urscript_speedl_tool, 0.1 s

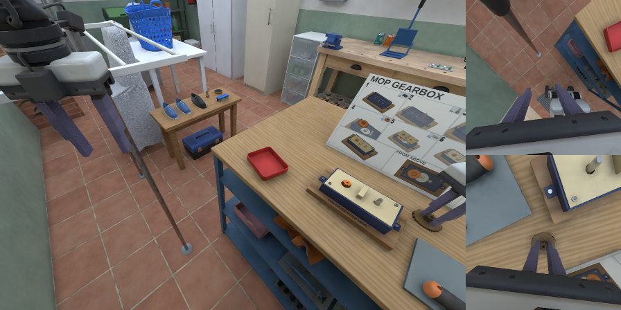R 574 488 240, 0 100 0, -18 0 98, 19. L -258 241 268, 0 100 0, 99 0 14, 64. Camera 1370, 0 70 71, 100 0 0

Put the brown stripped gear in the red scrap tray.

speedl(in_tool([0.000, 0.001, -0.100, 0.00, 0.00, 0.00]), a=5) # right
rq_move(254) # right
speedl(in_tool([0.000, 0.000, 0.000, 0.00, 0.00, 0.00]), a=5) # left
rq_move(128) # left
